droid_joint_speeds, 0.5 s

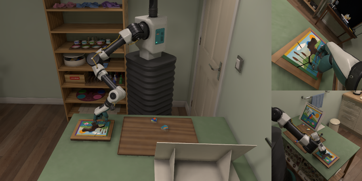R joints -38 54 104 21 -90 142, 146 -568 51, -1 -2 -100, -54 -84 2, 23, tips 14 20 124, 15 72 125, 7 44 67, -10 41 59, -22 41 54. Torso joints 446. Base. Camera 1179 -1038 898, -71 52 -48, 60 80 -1

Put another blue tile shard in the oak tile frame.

[0.03, -0.02, -0.01, -0.02, -0.01, -0.02, 0.92, 0.000, 0.000, 0.000, 0.000, 0.000, 0.000, 0.000, 0.000, 0.000, 0.000, 0.000, 0.000, 0.000, 0.000, 0.000, 0.000, 0.000, 0.000, 0.000]
